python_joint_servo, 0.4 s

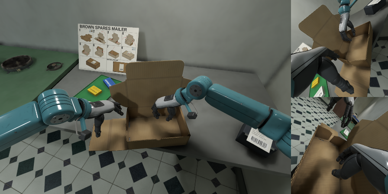R joints 64 31 -68 86 76 -57 -23, 524 -77 879, 0 0 -100, 38 93 0, 30, tips 15 24 124, 21 69 125, 4 69 125. L joints 51 48 -57 123 45 -66 29, 457 135 932, 5 -4 -100, -80 59 -6, 96, tips 15 12 123, 21 -106 124, 4 -106 126. Torso joints 320. Base. Head 0 45. Camera 145 0 1378, 71 0 -70, 0 -100 0
right.servo_j([1.113, 0.540, -1.182, 1.495, 1.321, -0.989, -0.398])
right.gripper.move(0.030)
right.move_thumb(0.015, 0.024, 0.124)
right.move_index(0.021, 0.069, 0.125)
right.move_middle(0.004, 0.069, 0.125)
left.servo_j([0.894, 0.844, -0.990, 2.149, 0.792, -1.149, 0.506])
left.gripper.move(0.096)
left.move_thumb(0.015, 0.012, 0.123)
left.move_index(0.021, -0.106, 0.124)
left.move_middle(0.004, -0.106, 0.126)
torso.move(0.320)
base.move(0.000, 0.000, 0.000)
head.move(-0.002, 0.780)

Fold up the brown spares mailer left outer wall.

right.servo_j([1.013, 0.477, -1.211, 1.386, 1.231, -0.868, -0.400])
right.move_thumb(0.015, 0.025, 0.125)
right.move_index(0.021, 0.070, 0.125)
left.servo_j([0.580, 0.994, -0.932, 2.239, 0.372, -1.038, 0.859])
left.move_middle(0.005, -0.107, 0.125)
head.move(0.000, 0.780)
